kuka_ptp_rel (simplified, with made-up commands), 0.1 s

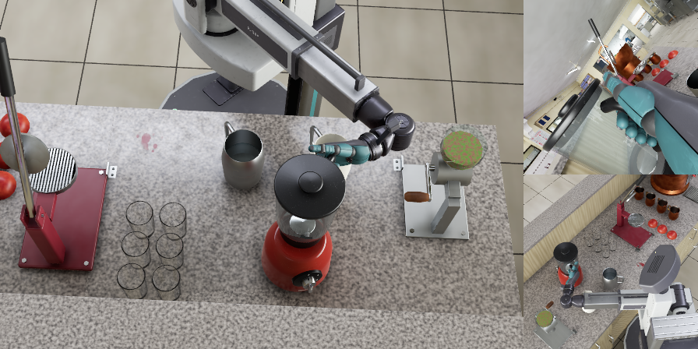R joints -88 95 174 87 99 -3, 297 640 1164, 90 43 6, 43 -90 0, 0, tips 64 96 79, 21 37 73, 5 36 74, -11 37 75, -28 41 73. Torso joints 586. Camera 903 1033 2501, -34 -33 -88, -73 68 3

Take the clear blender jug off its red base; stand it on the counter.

PTP_REL {A1 0.00, A2 0.10, A3 0.4, A4 -0.83, A5 -0.07, A6 0.31}
SET_index({index_x -0.1, index_y -0.2, index_z 1.3})
